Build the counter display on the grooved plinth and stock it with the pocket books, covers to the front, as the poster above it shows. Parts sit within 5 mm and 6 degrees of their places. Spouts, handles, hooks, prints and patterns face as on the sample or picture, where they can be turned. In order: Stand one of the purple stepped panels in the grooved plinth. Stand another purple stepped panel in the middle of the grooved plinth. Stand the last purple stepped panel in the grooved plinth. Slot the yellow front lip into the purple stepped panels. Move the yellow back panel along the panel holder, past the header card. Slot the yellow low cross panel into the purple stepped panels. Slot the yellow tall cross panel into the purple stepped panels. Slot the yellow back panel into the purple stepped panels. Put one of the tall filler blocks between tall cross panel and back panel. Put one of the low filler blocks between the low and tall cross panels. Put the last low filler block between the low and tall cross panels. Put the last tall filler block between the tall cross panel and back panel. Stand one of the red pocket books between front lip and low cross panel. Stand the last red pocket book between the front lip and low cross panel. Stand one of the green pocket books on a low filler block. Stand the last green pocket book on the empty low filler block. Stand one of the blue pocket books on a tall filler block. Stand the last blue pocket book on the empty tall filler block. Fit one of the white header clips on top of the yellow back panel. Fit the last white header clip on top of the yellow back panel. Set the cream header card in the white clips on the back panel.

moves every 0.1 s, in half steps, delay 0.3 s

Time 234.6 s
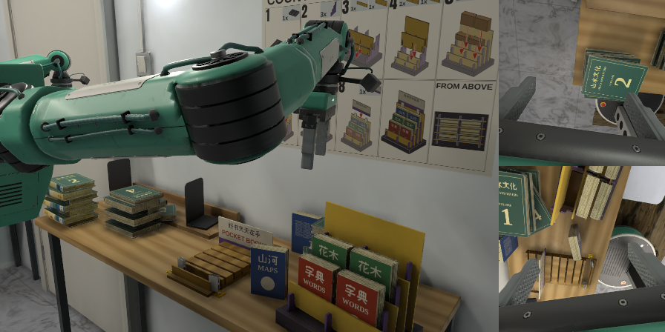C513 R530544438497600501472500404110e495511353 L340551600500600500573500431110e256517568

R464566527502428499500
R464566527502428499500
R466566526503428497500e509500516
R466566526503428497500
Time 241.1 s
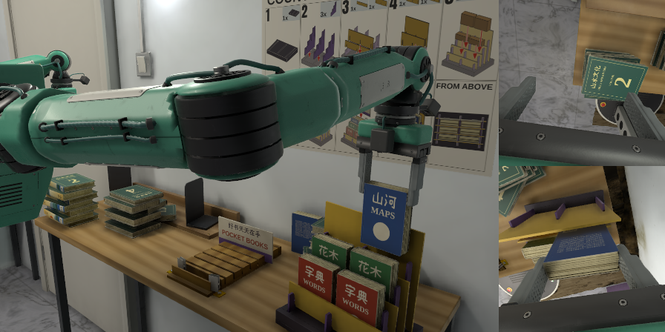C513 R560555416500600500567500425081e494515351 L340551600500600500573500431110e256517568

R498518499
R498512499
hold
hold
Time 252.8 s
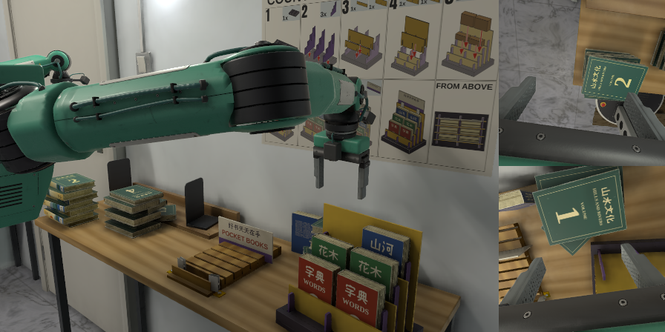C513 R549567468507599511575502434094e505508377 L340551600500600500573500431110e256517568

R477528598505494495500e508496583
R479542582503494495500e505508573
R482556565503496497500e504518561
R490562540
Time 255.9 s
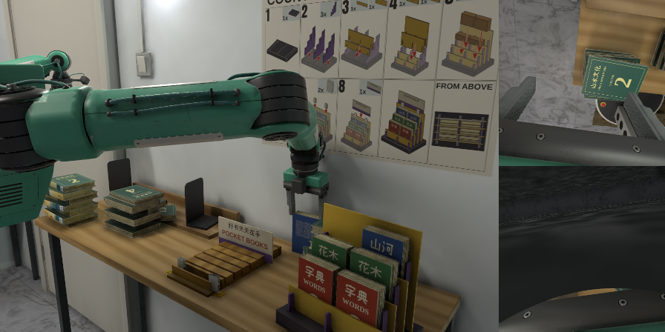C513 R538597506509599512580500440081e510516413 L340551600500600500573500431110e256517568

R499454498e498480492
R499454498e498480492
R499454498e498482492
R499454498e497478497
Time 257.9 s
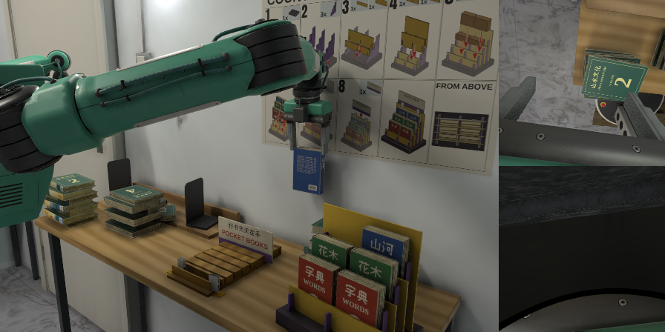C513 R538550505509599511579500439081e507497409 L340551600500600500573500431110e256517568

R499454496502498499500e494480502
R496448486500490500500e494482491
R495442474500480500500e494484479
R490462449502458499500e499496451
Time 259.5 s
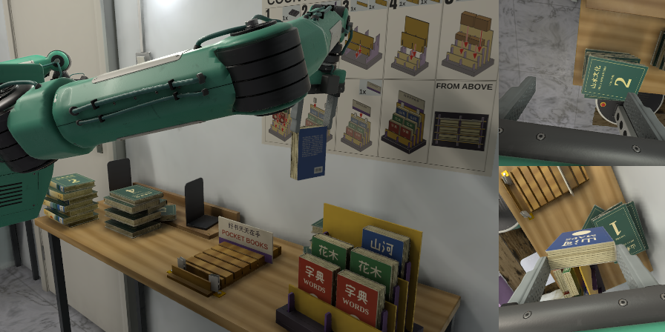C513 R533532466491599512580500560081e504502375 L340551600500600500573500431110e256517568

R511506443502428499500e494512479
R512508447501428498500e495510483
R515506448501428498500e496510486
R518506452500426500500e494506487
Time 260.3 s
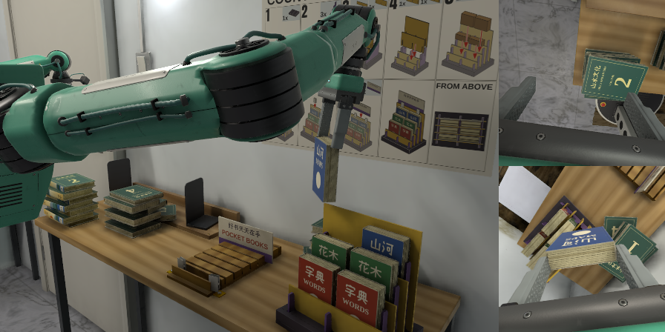C513 R539535441486599497481500598081e501507365 L340551600500600500573500431110e256517568

R510542483500470500500
R502532491500486500500
R499510498
hold
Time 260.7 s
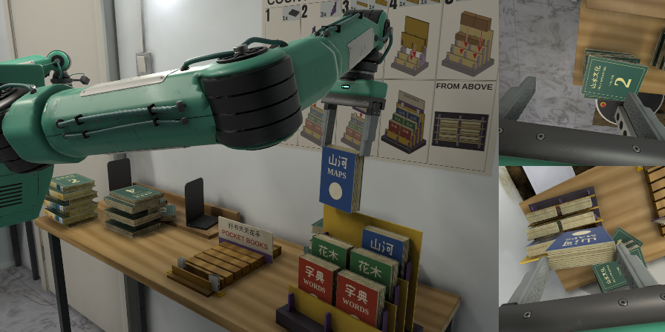C513 R544540433490599491435500576081e500511362 L340551600500600500573500431110e256517568

hold
R500508500
R501520504
R504530505498502501500
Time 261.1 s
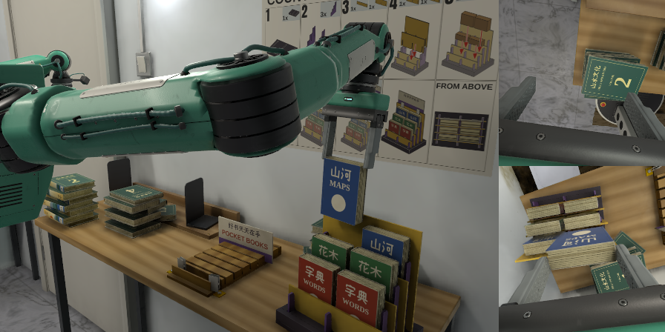C513 R545543433490599491432500574081e500511362 L340551600500600500573500431110e256517568

R504534505
R503536503500502500500e500502500
R501534502e500498500
R500528500
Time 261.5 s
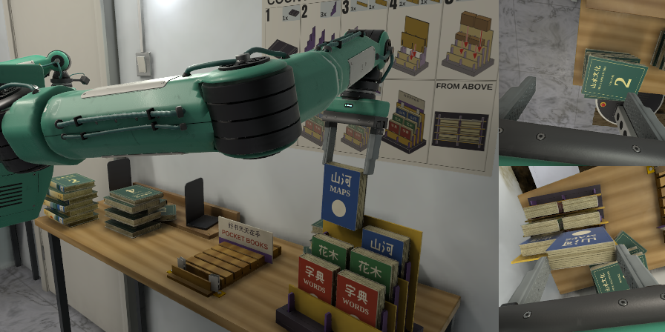C513 R546548434490599490433500574081e500512363 L340551600500600500573500431110e256517568

R500522500
R498516499
R498510499
hold
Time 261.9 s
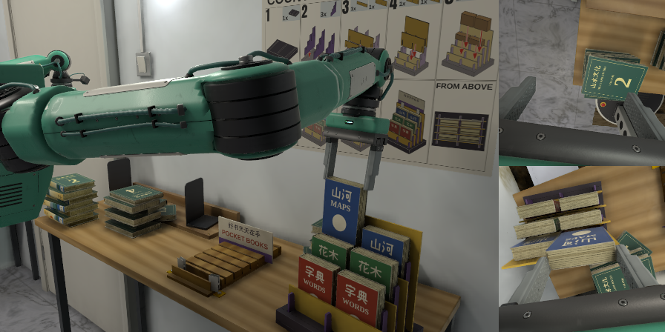C513 R546554434490599490434500575081e500513362 L340551600500600500573500431110e256517568

hold
hold
R500510500
R500518500
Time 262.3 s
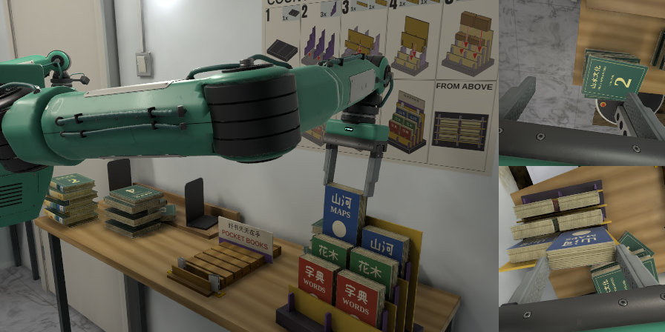C513 R546557434490599490434500575081e500513362 L340551600500600500573500431110e256517568

R500522500
R499524498
R498524499
R498520499
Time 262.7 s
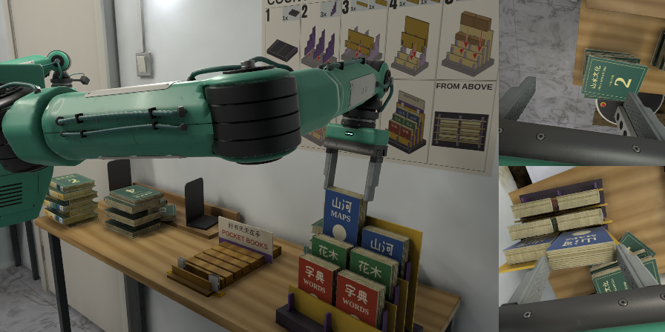C513 R547559435490599490433500575081e500514362 L340551600500600500573500431110e256517568

R499514498
R499508498
R498504499
hold
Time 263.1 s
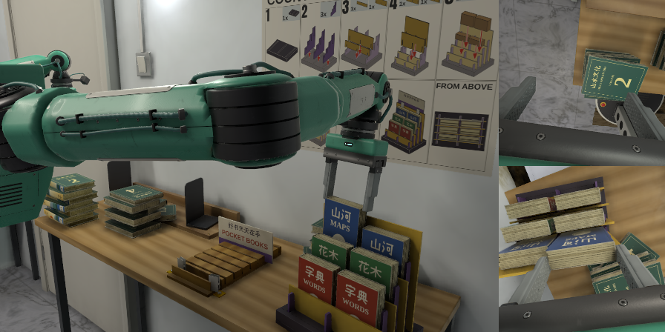C513 R547564435490599490433500575081e500515362 L340551600500600500573500431110e256517568

hold
hold
R496506499
R494514500
R494518500
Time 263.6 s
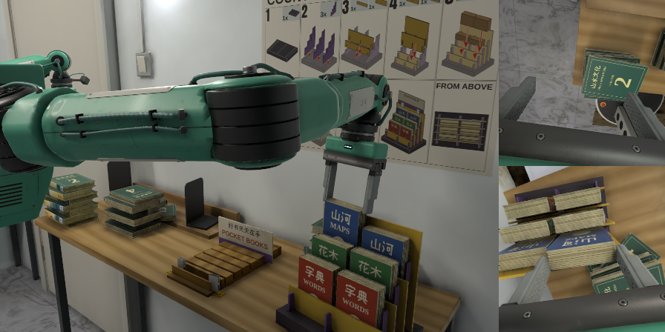C513 R547565435490599490433500575081e500515362 L340551600500600500573500431110e256517568

R494518502
R494516502
R496516499
R498516499
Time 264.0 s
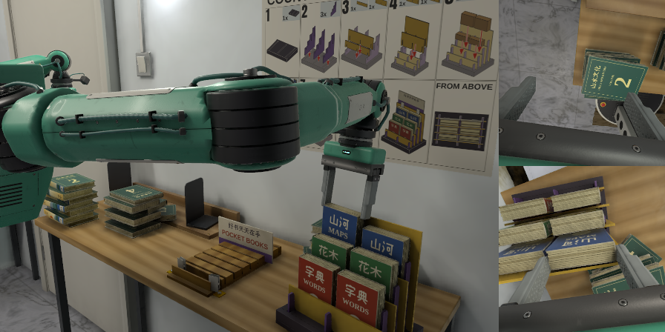C513 R546568435490599491433500575081e500516362 L340551600500600500573500431110e256517568

R498514499
R498512499
R498508499
hold
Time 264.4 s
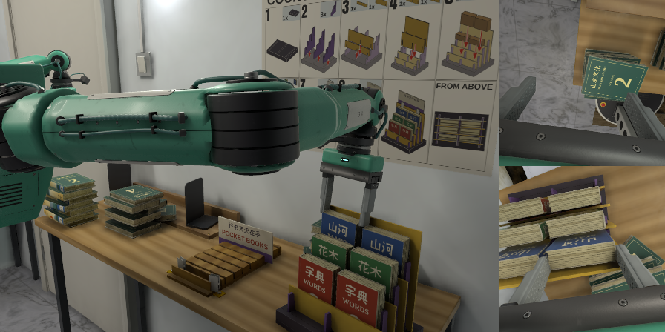C513 R546572435490599491433500575081e500517362 L340551600500600500573500431110e256517568

hold
R498504499500502500510
R498504499500502500504
hold
hold
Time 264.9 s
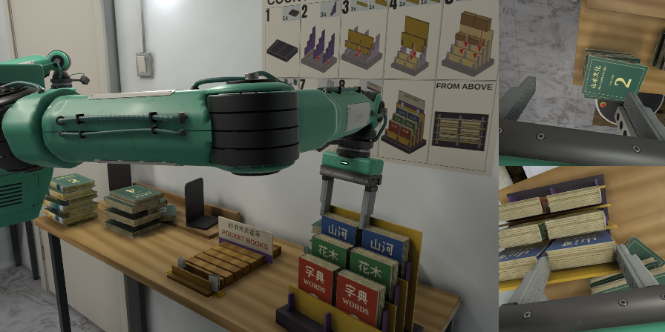C513 R545573436490599490433501575085e500517362 L340551600500600500573500431110e256517568

hold
hold
hold
hold
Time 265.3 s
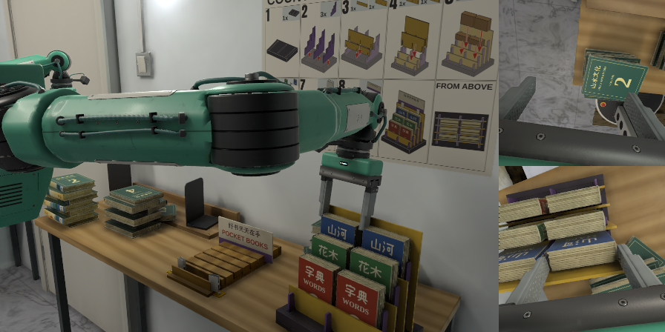C513 R545573435490599490434501575085e500517362 L340551600500600500573500431110e256517568

R499482498
R499462498
R496446499
R488444503500504500460e498484499
R460464513502518499460e493486489
R427492522501534498460
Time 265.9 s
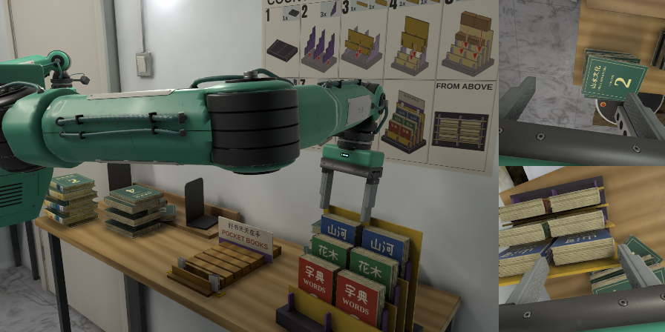C513 R545568435490599490434501575085e500517362 L340551600500600500573500431110e256517568

R410516527501542496460
R407532530501546496472
R407540530501546498500
R405540530503546495500
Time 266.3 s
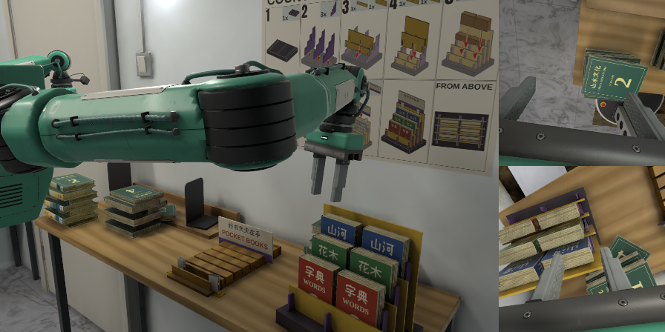C513 R534562439491599493449501586045e499515359 L340551600500600500573500431110e256517568

R404540528501546496500
R404538528501546496500
R407542530501546496500e506496515
R408544527499544496500
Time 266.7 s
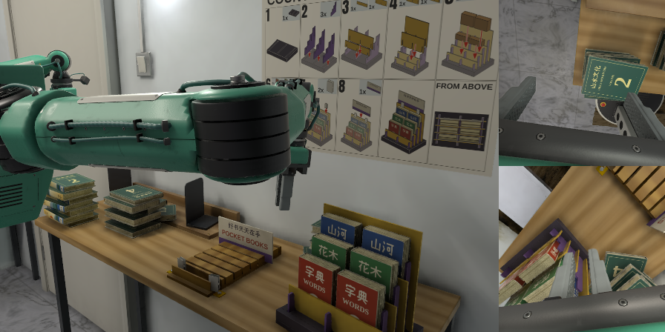C513 R514570446494600498481501598017e497518355 L340551600500600500573500431110e256517568

R416554525499542496500
R425568521499538496500
R442582514499530498500
R455590510499522498500
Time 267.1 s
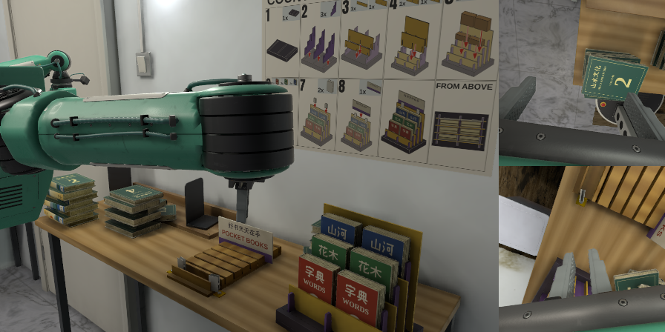C513 R493580452498600500515501599017e499518358 L340551600500600500573500431110e256518568

R472584505499512498500
R488570501500506500500
R496540499
hold
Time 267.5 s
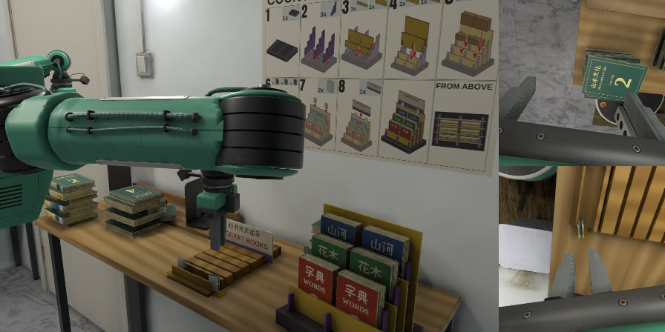C513 R482598456500600500535500594017e503520367 L340551600500600500573500431110e256518568

hold
hold
R500514500500506500500e503494510
R498528501500510500500e505500511
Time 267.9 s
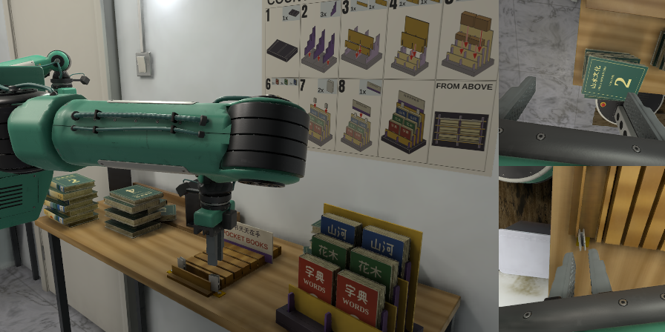C513 R481605456500600500537500593017e504523370 L340551600500600500573500431110e256518568

R496536501500510500500
R498540499
R499530498
R499516498
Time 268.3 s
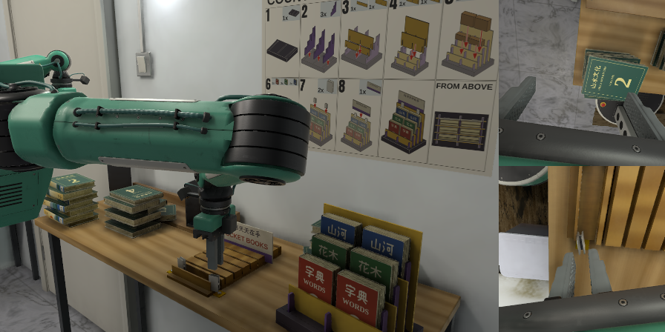C513 R481609456500600500541500591017e505523371 L340551600500600500573500431110e256517568

R498508499
R498506499
hold
hold
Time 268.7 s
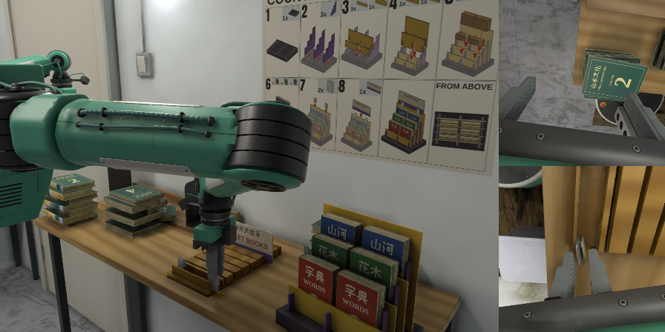C513 R481614456500600500543500590017e505525373 L340551600500600500573500431110e256517568

R499502498499502498490
hold
R499502498500500500500
hold
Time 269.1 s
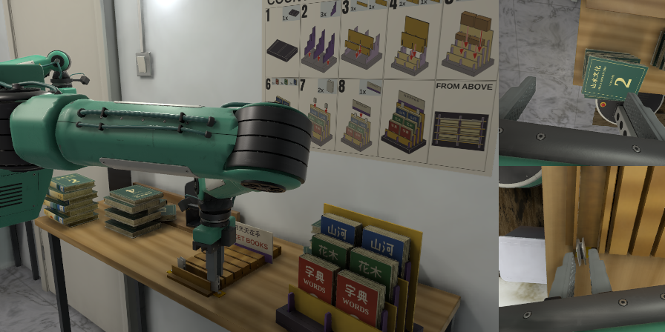C513 R481615456500600500543500590016e505526373 L340551600500600500573500431110e256517568

hold
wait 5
R500486500
R500468500
R500460500
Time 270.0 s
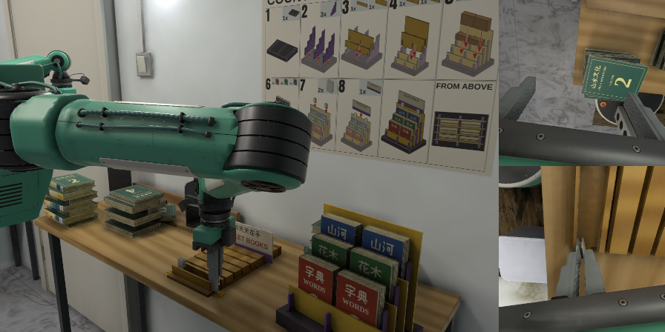C513 R481615456500600500543500590008e505526373 L340551600500600500573500431110e256517568

R501456498
R514440492500502500500
R529426486500504500500
R551430476500506500500
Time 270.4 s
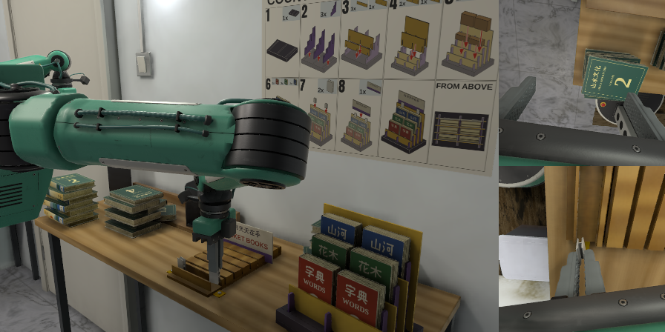C513 R481607456500600500543500590008e504523371 L340551600500600500573500431110e256517568

R572438468500508500500e473486445
R579442464500510500500e473490445
R581444463500512500500e475498453
R581446463500512500500e478498465
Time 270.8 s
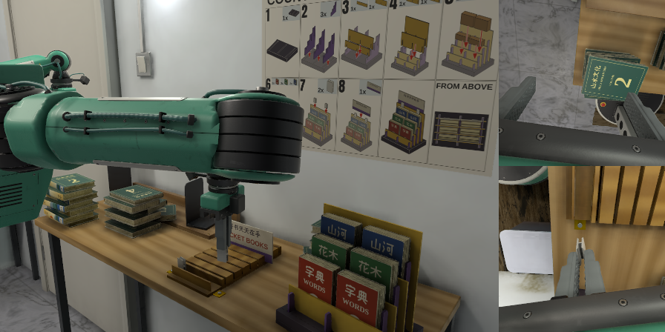C513 R488594453500600500546500589008e501521363 L340551600500600500573500431110e256517568

R581444463500510500500
R581444463499510498500
R581444463499510498500
R581444463499510498500
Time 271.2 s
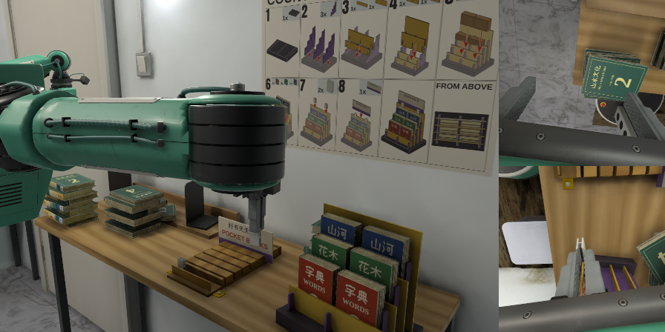C513 R506580445500600500553500585008e495520352 L340551600500600500573500431110e256517568

R581444463499510498500
R581444463500510500500
R581444463500512500500
R581444463499512498500
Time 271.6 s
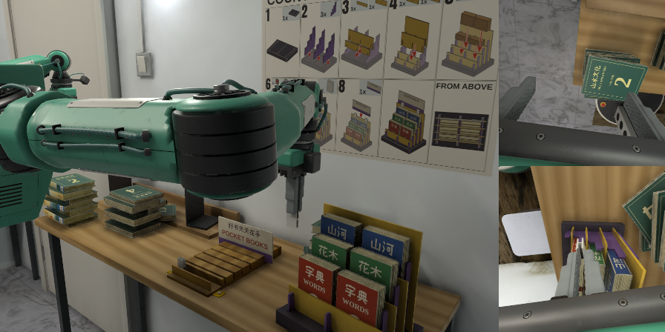C513 R524567437500600500560500580008e493520349 L340551600500600500573500431110e256517568

R581444463499510498500
R583448463499510498500e513476523
R583458463499510498500e513474525
R579494464499510498500
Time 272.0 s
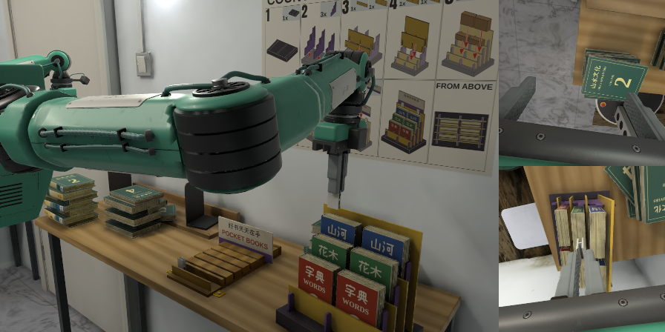C513 R545552428499600500567500574008e495517352 L340551600500600500573500431110e256517568

R570536466498510499500
R544562478
R518566489499504496500
R503542495
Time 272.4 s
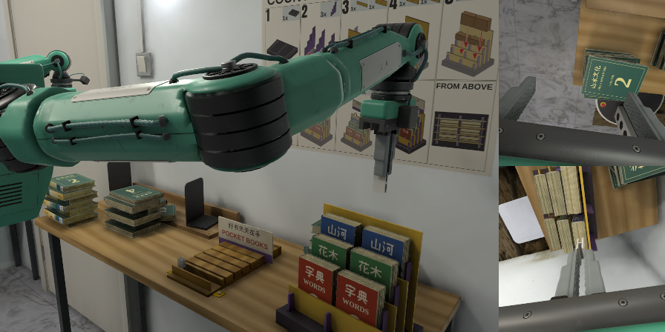C513 R561546421499600501572500569008e497514356 L340551600500600500573500431110e256517568

R498514499
hold
hold
R498508499
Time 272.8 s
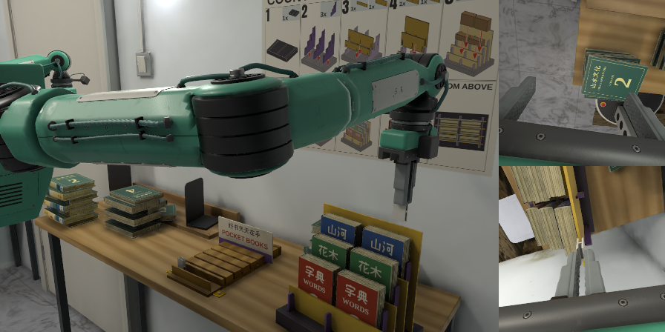C513 R567557418500600500574500567008e498516356 L340551600500600500573500431110e256517568

R495516497502500499500
R495518497
R497516497
R498516501
